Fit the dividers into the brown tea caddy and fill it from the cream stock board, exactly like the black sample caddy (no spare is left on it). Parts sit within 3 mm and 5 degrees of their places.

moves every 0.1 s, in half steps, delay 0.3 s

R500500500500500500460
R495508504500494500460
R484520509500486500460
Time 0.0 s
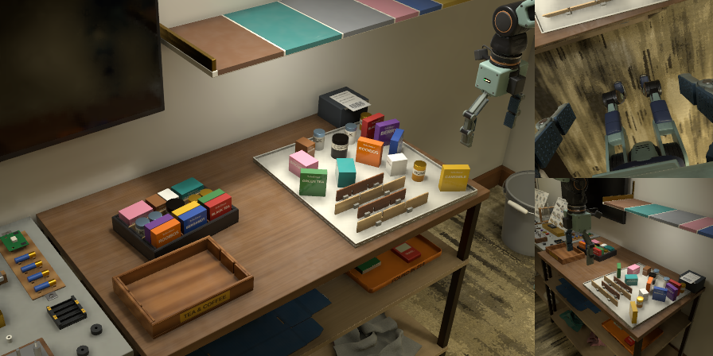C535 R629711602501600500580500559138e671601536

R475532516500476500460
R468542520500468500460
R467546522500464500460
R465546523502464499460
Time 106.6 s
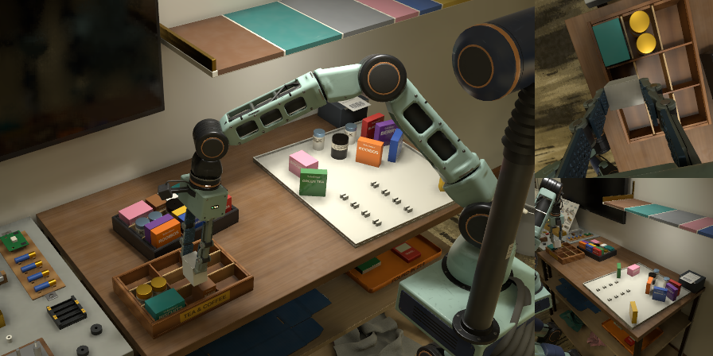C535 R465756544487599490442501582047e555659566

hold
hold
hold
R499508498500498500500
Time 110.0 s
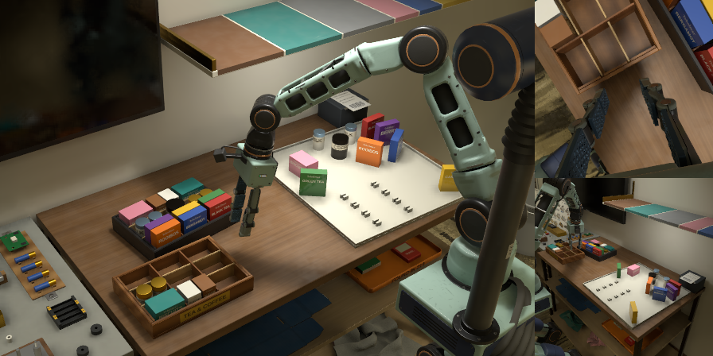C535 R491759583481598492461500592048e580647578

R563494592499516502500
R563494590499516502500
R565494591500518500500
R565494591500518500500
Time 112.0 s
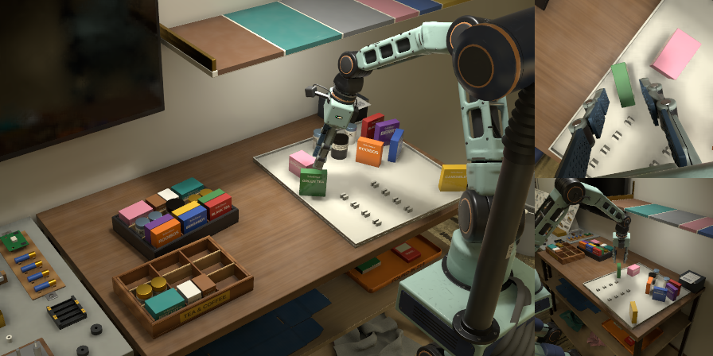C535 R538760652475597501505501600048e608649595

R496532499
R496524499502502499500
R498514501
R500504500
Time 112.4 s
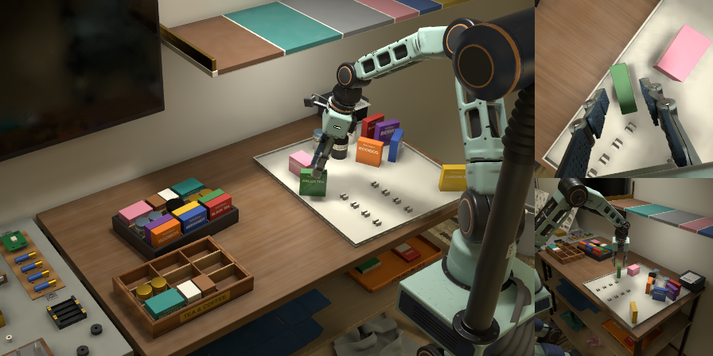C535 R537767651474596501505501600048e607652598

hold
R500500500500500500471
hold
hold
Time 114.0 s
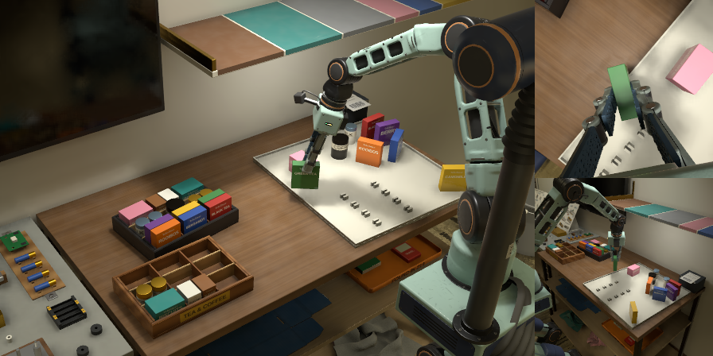C535 R529760644474596501500499600023e605649593

R421494426501486502500
R424494427501486502500
R426496428500484500500
R424496427498484501500
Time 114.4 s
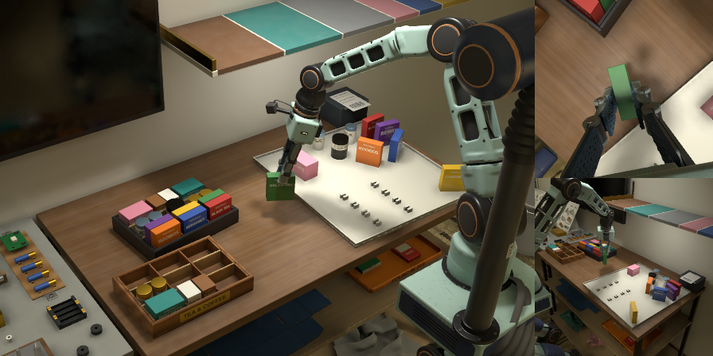C535 R512759627474597497489500599022e596648590

R424496427499484502500
R423496425501484502500
R424494427500486500500
R421494426500486500500
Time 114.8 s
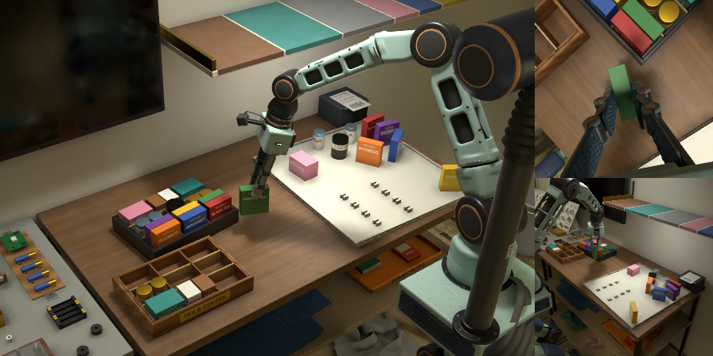C535 R495758611475596494477500597022e587649587

R424496429501484502500
R426496426501484502500
R426494426501484502500
R423494425500484500500
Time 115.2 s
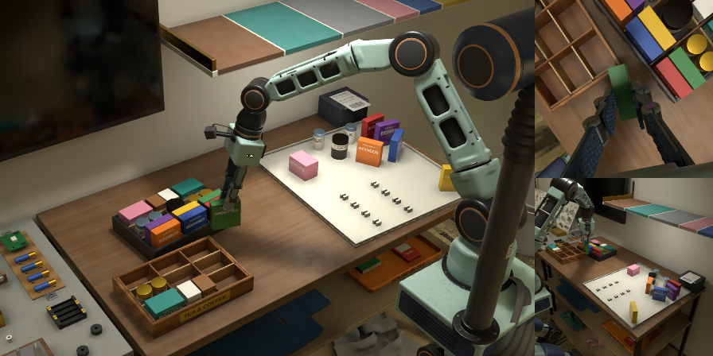C535 R478756595476597491466500594022e576653584

R423496425498486501500
R423496425499486502500
R424494427501484502500
R426496426501484502500
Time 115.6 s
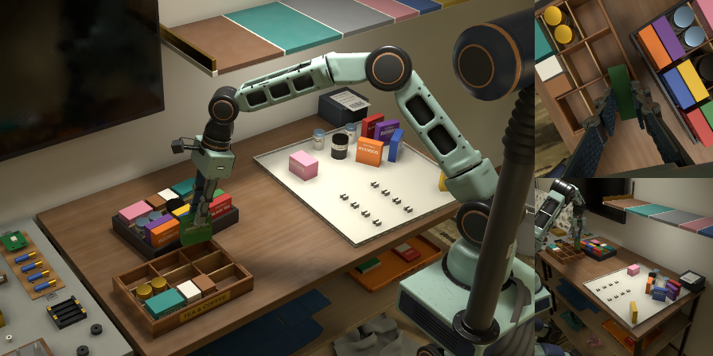C535 R462755578477597488455500589022e563659580

R426502428501486502500
R432508433501488502500
R450518452501490502500
R469524472501494502500
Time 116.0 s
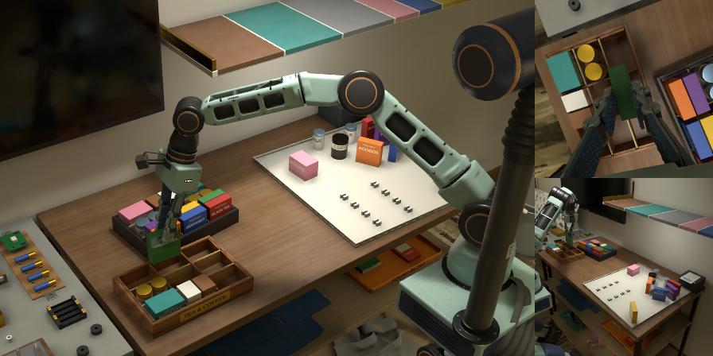C535 R445755562479597485445500583022e549670573

R486516488499498502500
hold
R500498500
hold
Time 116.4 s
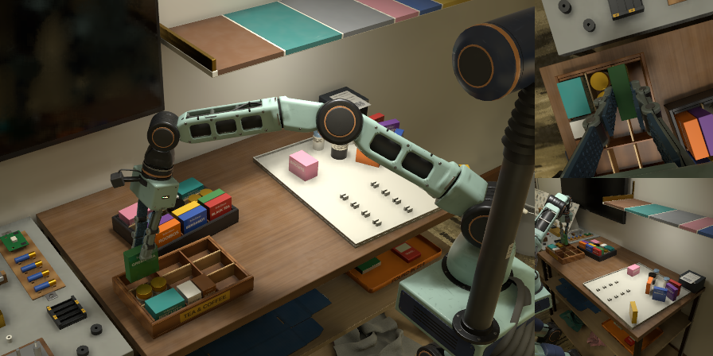C535 R436759553479597485440500580022e538682564

R500502500
R498508501
R498514501
R498520501
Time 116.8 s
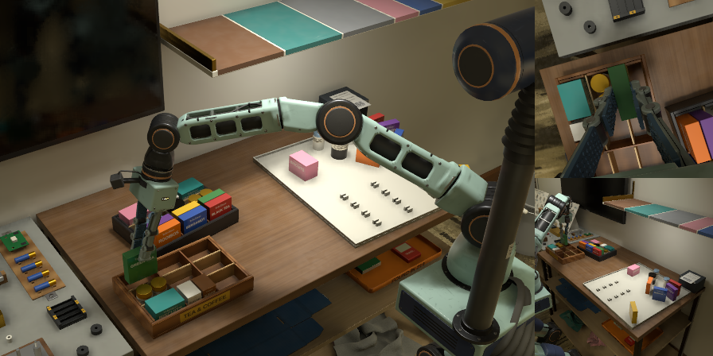C535 R436759553479596484440500580022e538682564

R500524500
R500532500
R500538500
R500536500
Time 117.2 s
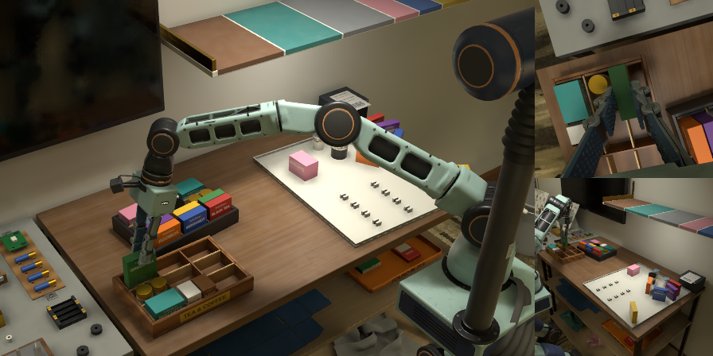C535 R435762553479596484440500580022e537684564

R500526500
R501514502
hold
R500500500
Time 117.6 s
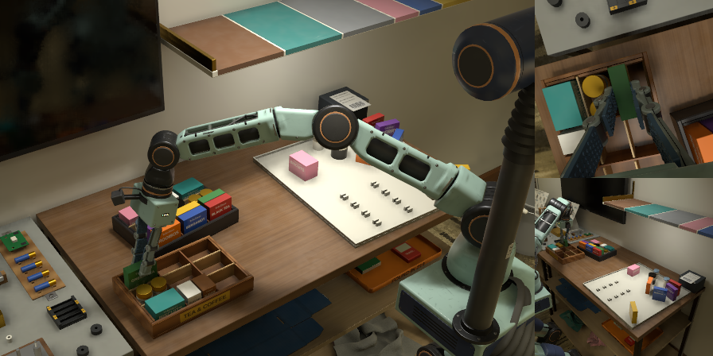C535 R435770553479596484440500580022e536686565

hold
R499500498499500498510
R500500500499500498508
R500500500
hold
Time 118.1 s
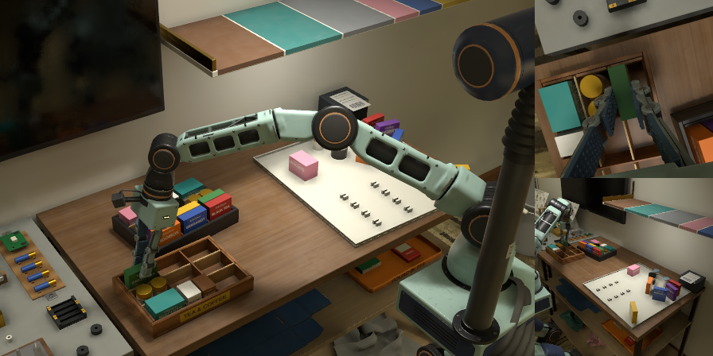C535 R435771553479596484440500580022e536687565

R500496500
R500472500
R503446503
R522440525501506502500e530454522
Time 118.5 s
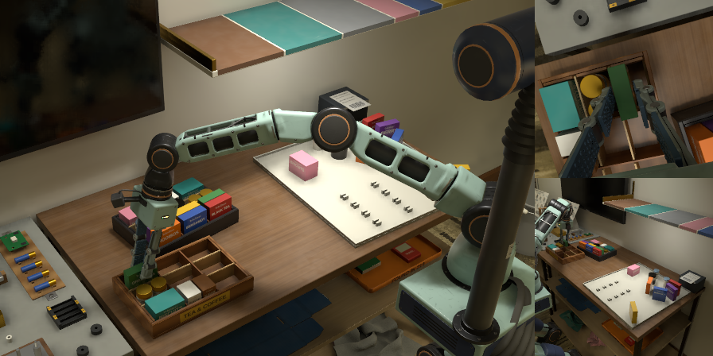C535 R435771553480597484440501580030e536687565

R545454551501512502500
R561472571501516502500
R570488579501518502500
R573496582499520504500
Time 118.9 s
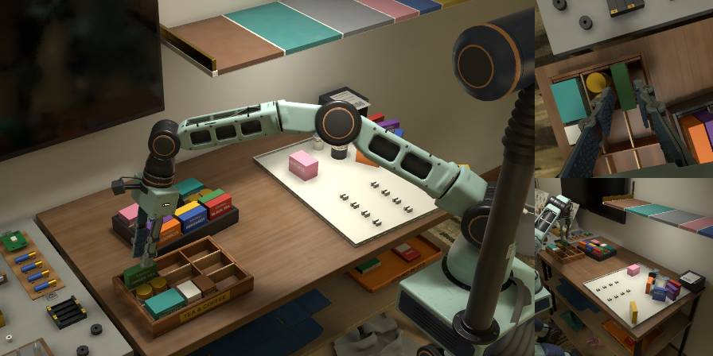C535 R437762555479597485441500581030e539682567

R573498582499520504540
R573498582501520502540
R570498581501520502540
R573498584501522502540
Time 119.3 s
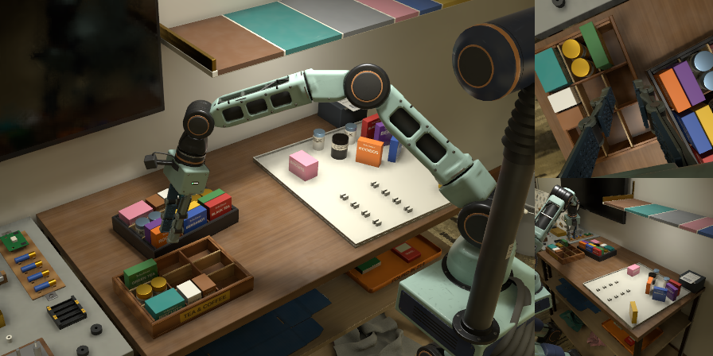C535 R452758572474596488453498588030e554666577

R572496581501520502540
R570498581501520502528
R570498581499522502500
R573498582501522502500
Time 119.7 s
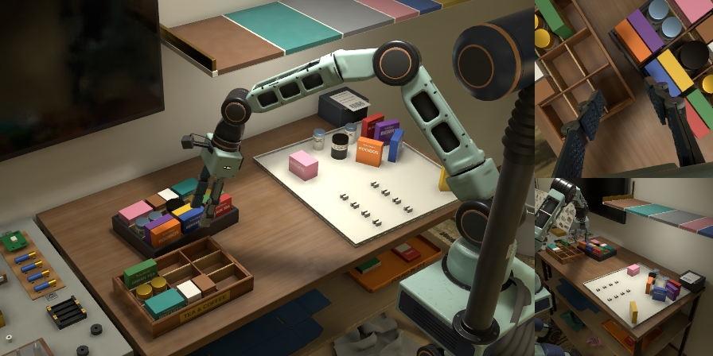C535 R468758590469595493468496595068e569656582

R572498581501520504500
R572498581501520504500
R572498581501522502500
R572498581501522502500
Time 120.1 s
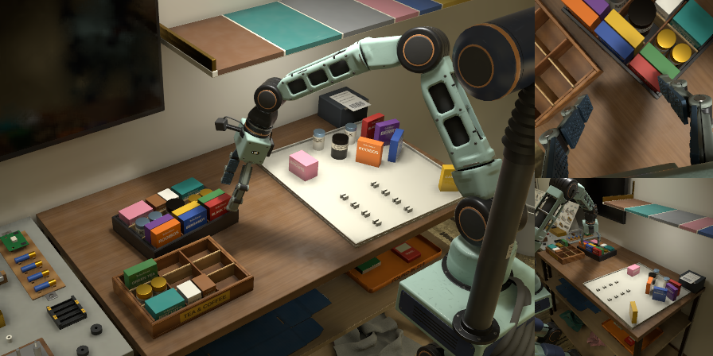C535 R484757608466594499484496599096e581650585

R572498581501522504500e546494513
R573498584501522504500
R572498581501522504500
R573498582501522504500
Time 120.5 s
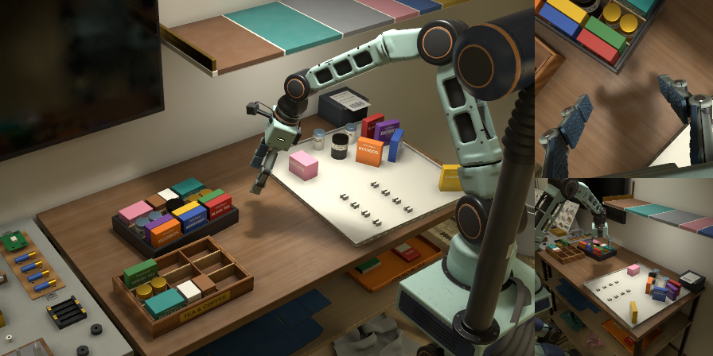C535 R499756625464593505500495600096e592647586

R575498582501522504500
R572498581501522502500
R573498582501522502500
R572500581501522504500
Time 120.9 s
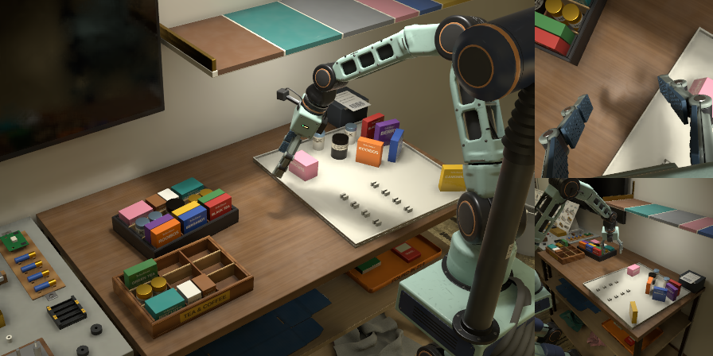C535 R513756641462592511515495599096e601646589

R575500582501522504500
R575498582501522504500
R573496582501522504500
R572498581501522504500
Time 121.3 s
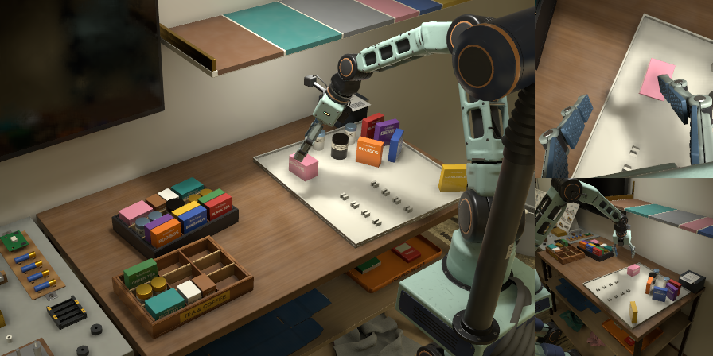C535 R531756662462591518533495594096e608648593

R572498581501522504500
R572498581501522504500
R570498579501520504500
R573498582501520504500
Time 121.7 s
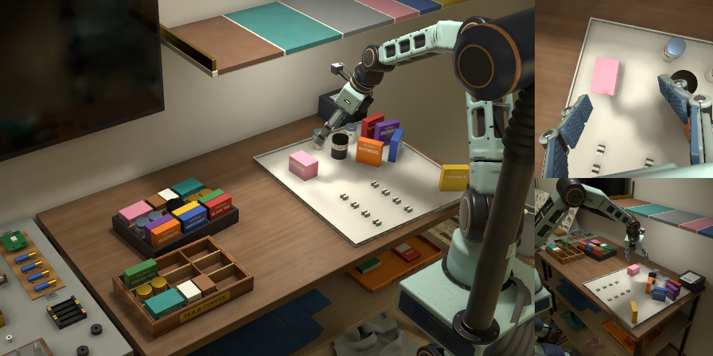C535 R547755680463589524549496587096e614651597

R573498582503520503500
R572498581503522503500
R572500581501522504500
R570504579501518502500
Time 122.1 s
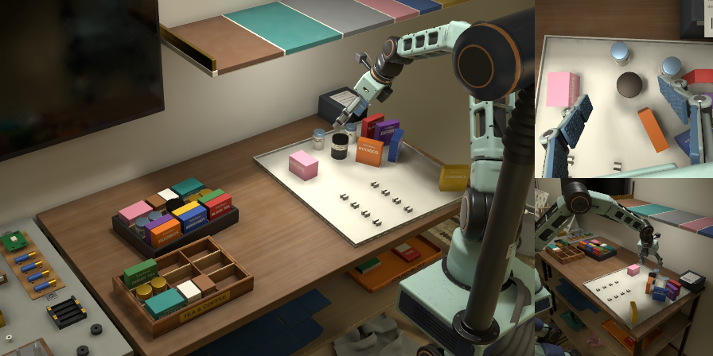C535 R563755698464588530562498579096e619657603

R564508575502516501500
R545518558502514501500
R524526537502510501500
R508518519
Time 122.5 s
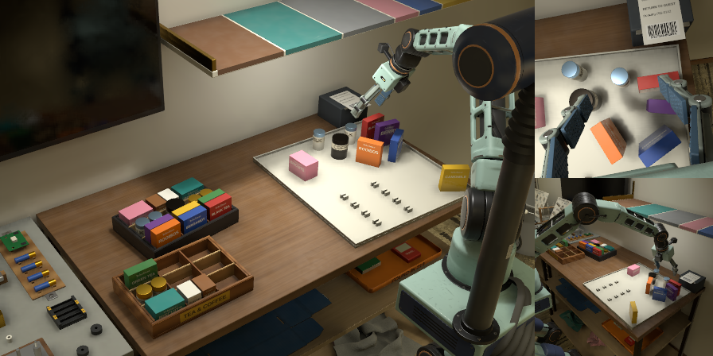C535 R579755716467588536573500568096e623665610

hold
hold
hold
R495524506501502502500
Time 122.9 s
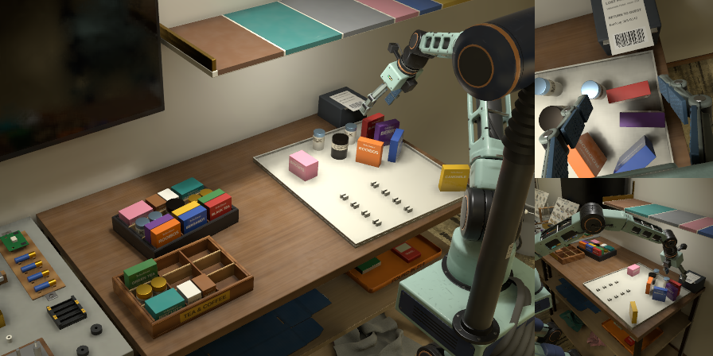C535 R586759725469587538578500563096e623673616

R493546512
R493554512501502502500
R494538508
R497522503
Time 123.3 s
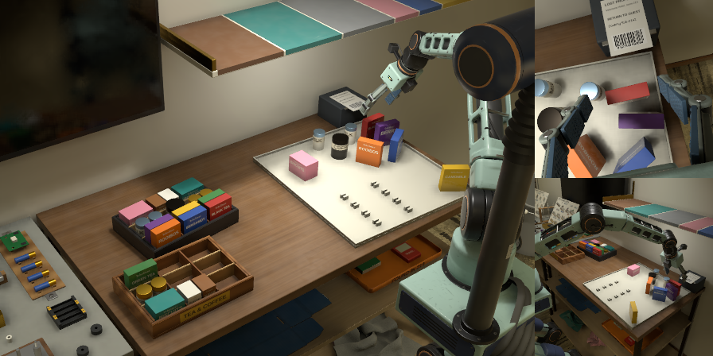C535 R586761726469586539578500562096e623673616

hold
hold
R500498500500500500471
hold
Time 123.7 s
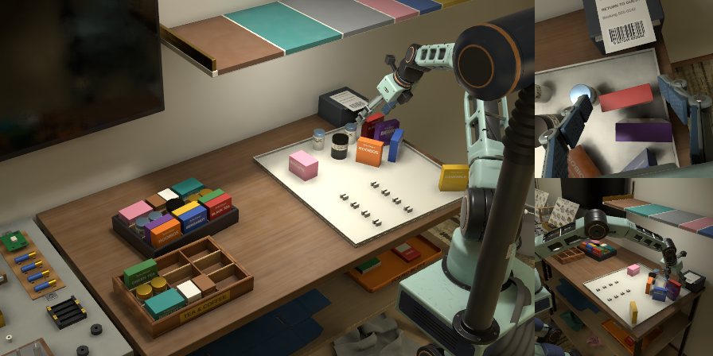C535 R584770728468586540579501562096e623678619

hold
hold
hold
hold
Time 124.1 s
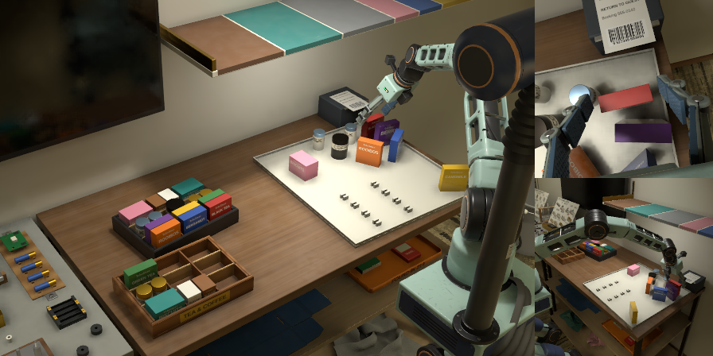C535 R584769728468586540579501562089e623679619

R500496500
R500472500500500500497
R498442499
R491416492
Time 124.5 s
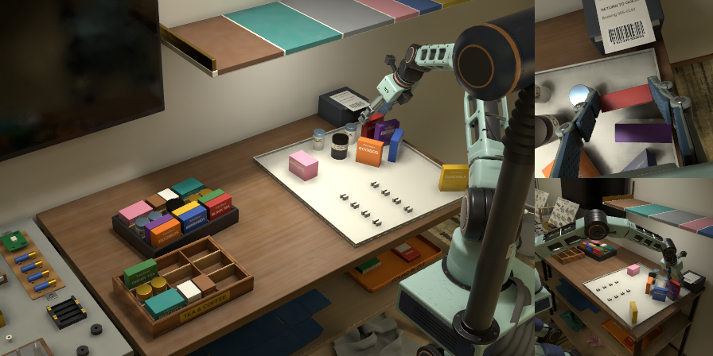C535 R584769728468586540579501562070e623679619

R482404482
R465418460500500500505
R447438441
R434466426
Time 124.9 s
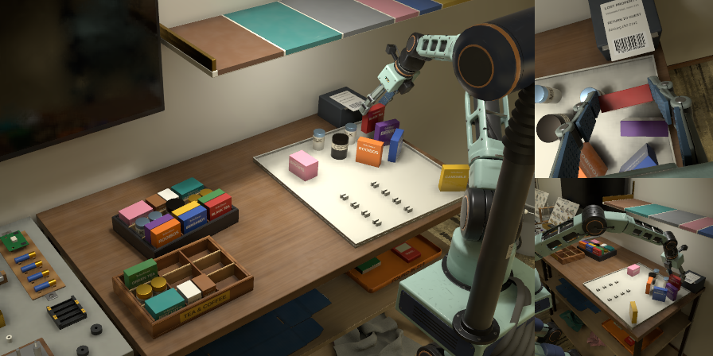C535 R584758727468586540579500562071e622673616

R428488421498500501500
R426500420
R426502422
R425502418e472464456
